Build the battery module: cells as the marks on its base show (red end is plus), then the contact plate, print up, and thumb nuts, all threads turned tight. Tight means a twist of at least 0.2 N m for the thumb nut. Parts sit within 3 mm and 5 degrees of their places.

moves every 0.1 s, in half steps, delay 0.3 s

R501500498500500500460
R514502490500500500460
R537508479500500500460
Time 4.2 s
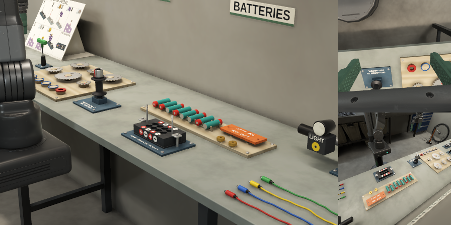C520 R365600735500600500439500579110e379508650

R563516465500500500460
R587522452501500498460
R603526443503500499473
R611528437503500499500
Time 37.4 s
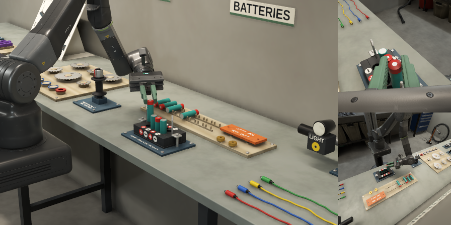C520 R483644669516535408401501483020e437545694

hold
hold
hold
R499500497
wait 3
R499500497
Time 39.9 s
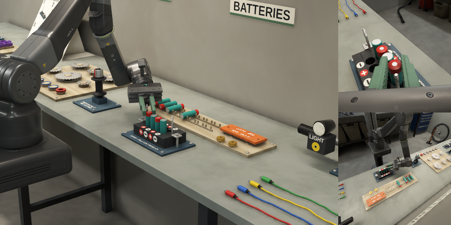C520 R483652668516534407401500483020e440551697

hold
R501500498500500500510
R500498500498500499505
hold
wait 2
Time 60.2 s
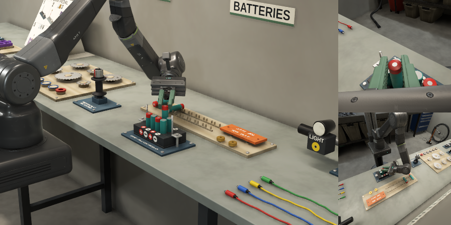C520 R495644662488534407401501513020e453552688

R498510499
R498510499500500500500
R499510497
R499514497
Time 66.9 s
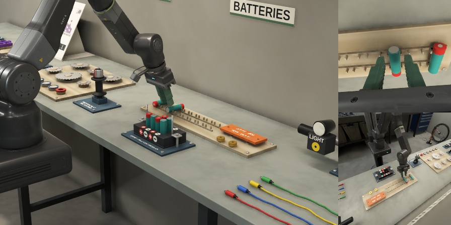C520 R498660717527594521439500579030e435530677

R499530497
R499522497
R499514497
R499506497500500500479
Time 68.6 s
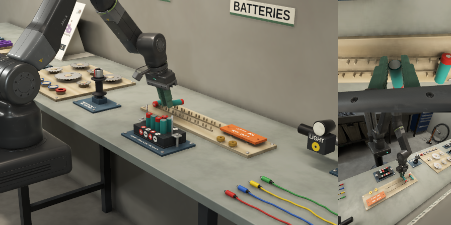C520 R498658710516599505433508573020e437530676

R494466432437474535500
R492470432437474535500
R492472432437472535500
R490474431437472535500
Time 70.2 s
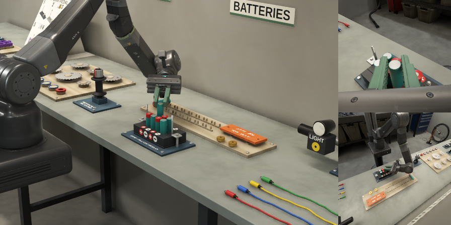C520 R491644667488534407401500513020e450553691

R499502496499500496500
R499506497
R499510497
R499510497
R499510497
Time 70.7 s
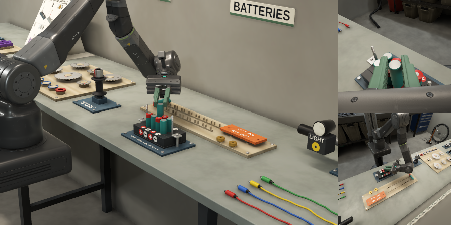C520 R491645667488534407401502513020e450553691

R498510499
R498510499
R498510499
R498510499
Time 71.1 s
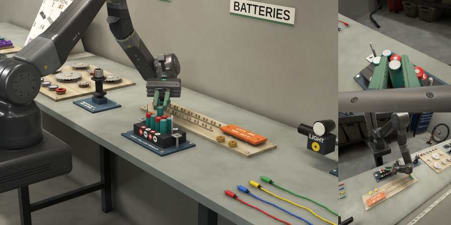C520 R491648667488534407401502513020e451555692

R498510499
R501510498
R501510498
R499510497
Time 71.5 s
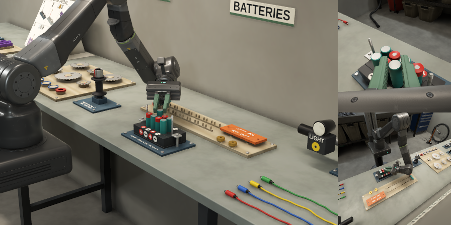C520 R491650667488534407401502513020e452557693

R498508499
R498504499
hold
hold
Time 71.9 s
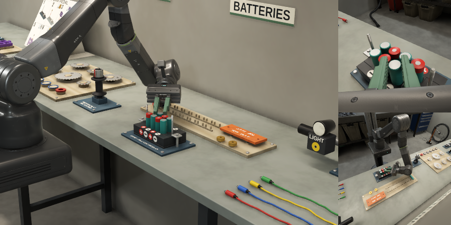C520 R491653667488534407401502513020e452558693

R499500497502500501510
R499500497502500501505
hold
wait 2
R498498499
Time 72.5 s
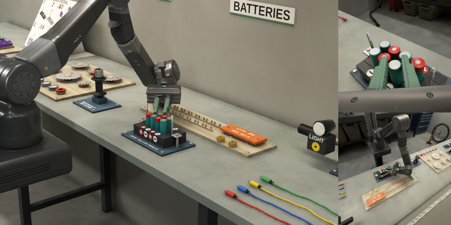C520 R491653667488534407401502513020e453558693

R499496504
R496490522501500498500
R494486542508502494500
R491490567526510486500
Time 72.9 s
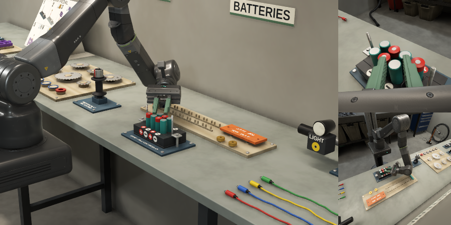C520 R491653667488534407401502513025e452558693

R490496583545520476505
R489504592556524469500
R490508594558526468500
R489510596561526466500
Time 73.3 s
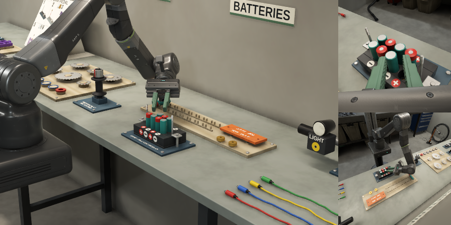C520 R490651676488543411402506517025e449556695

R492512595561526466500
R491512590561526466500
R492514588563524467500
R491514586563524467500
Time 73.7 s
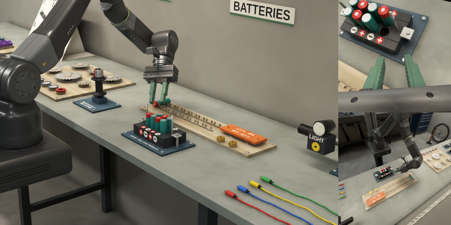C520 R488653697488579440410517540030e441544691

R492514582561526466500
R494516572556524469500
R496516560550520473500
R498516542537514479500
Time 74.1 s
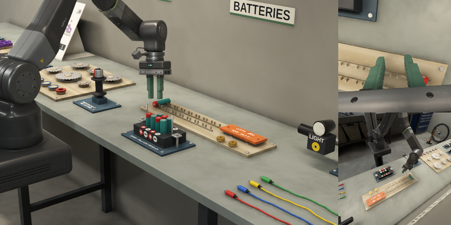C520 R487656718504598483424514564030e433534685

R496514524524508485500
R497510509513504494500
hold
hold
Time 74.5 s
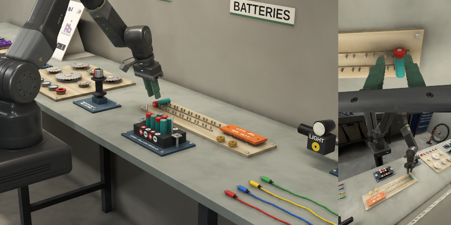C520 R486659732524596516438503578030e428531685

hold
hold
R499500497
R499514497
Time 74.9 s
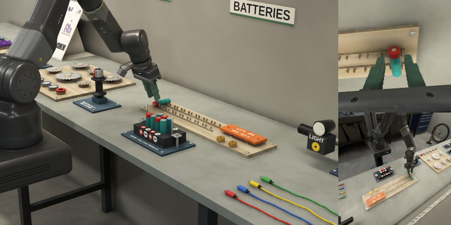C520 R486660733527594521439500579030e428532685

R499528497501498498500
R499530497
R497526497
R499518497
R501508498500500500479
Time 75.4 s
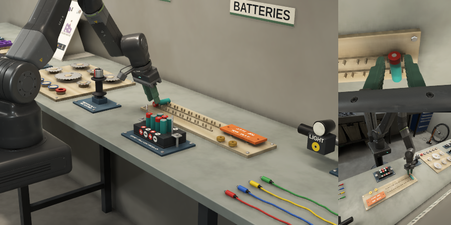C520 R486664733527594521439500579030e429533687

R501502498
R499500497
hold
hold
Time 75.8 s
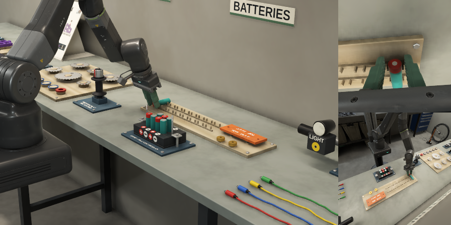C520 R486668733527594521439500579030e430536689

hold
R499496497
R500478487497500501500
R502458475492496504500
R508448454474490514500
R507448437455482526500
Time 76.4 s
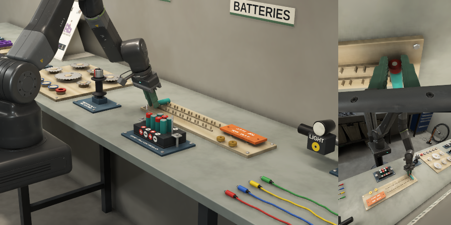C520 R485668732527594521439501579020e430535688

R506450428444476533500
R507454420439474536500
R506460417437472535500
R506464417437472535500
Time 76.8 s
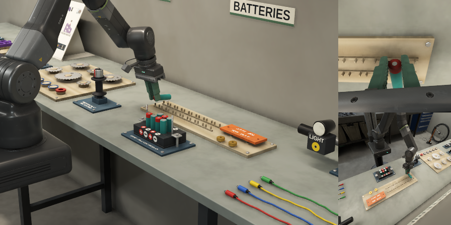C520 R487658724516599504432508573020e430531683

R506468417437474535500
R507470415435474534500
R505474413434472536500
R503478412437474535500
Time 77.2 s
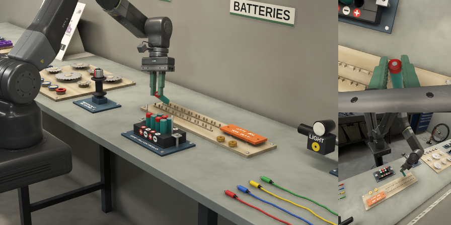C520 R488650706494592461415516551020e436537685

R499484413440474532500
R495490418448476528500
R490498433465486520500
R488506449484494509500
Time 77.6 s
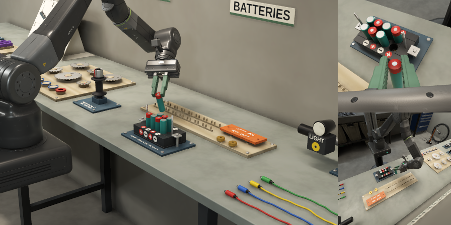C520 R489644686485555418403508523020e445550693

R492506469
hold
hold
hold
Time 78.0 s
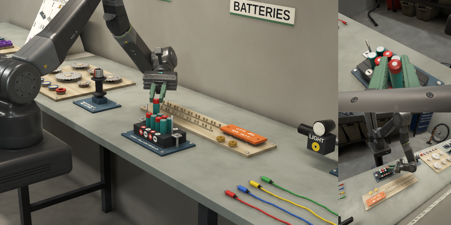C520 R488644673488535407401500513020e447553694

R498502499498500499500
R499504497497500497500
R501508498
R499510497
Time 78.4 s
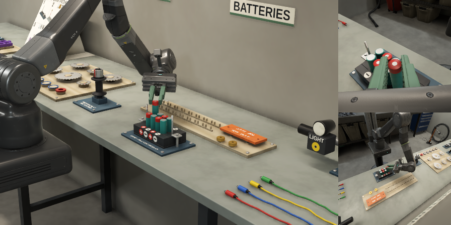C520 R487644672488534407401500513020e447553693

R498510499
R498510499
R499510497
R499510497
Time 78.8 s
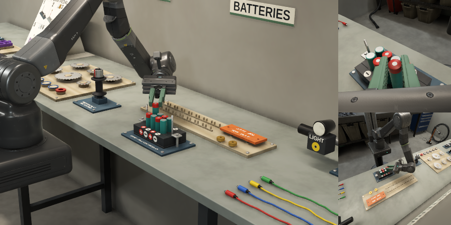C520 R487646672488533406401501513020e448555694

R499510497
R500510500
R500510500
R499510497
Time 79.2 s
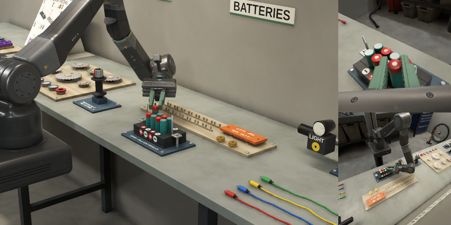C520 R487649672488533406401501513020e449556695

R499510497
R499510497
R500510500
R500506500
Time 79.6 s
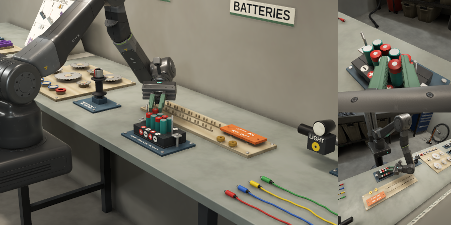C520 R487651672488533406401501513020e449558696

hold
hold
R499500497500500500510
R499500497500500500505
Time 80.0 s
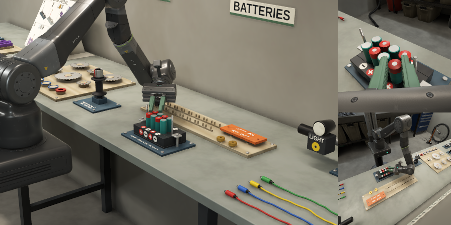C520 R487653672488533406401501513020e450560697

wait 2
R503492499
R511472498
R531454492506496502500
R569454484521488505500
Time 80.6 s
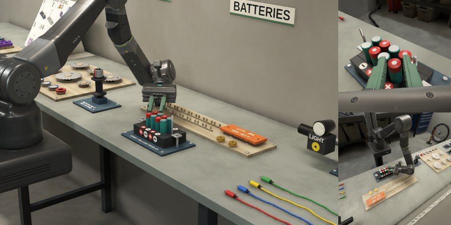C520 R487653672488533406401501513025e450560697

R608466477537478509540
R628486473552470514540
R635502473562464518540
R633514473565462519540
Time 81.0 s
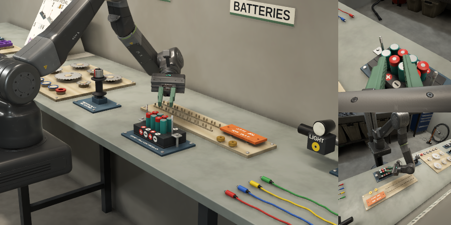C520 R499645670492543410400497507025e451554691

R630522474568460518533
R628530475568460518500
R621532477566462517500
R609536479562464516500
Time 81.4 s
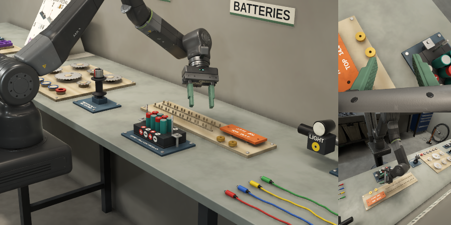C520 R528646664504579438404487477065e457545674

R591534483557468514500
R563530490543476511500
R536522496528486506500
R513510498512494502500
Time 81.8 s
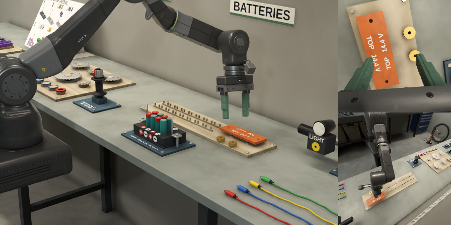C520 R556654659503599488417495444066e473552655

hold
hold
R497500501
R497500501
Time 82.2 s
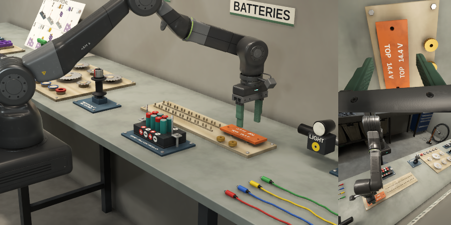C520 R561657658500600500421500439066e477557651

hold
R495498502
R495498502
hold
hold
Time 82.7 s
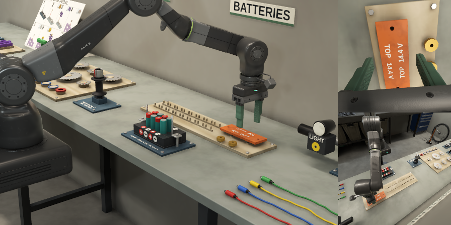C520 R561657658500600500421500439066e478557651

R497520501
R497540501
R497544501
R498534499
